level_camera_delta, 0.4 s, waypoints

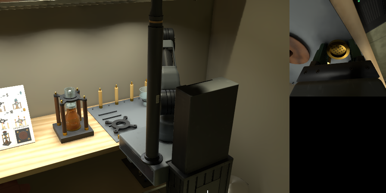R 104 858 1549, 14 99 1, 7 0 -100, 57. Base. Camera 880, 1 41 91, 100 -2 0

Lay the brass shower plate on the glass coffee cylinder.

R500481500500500500490 B500500500
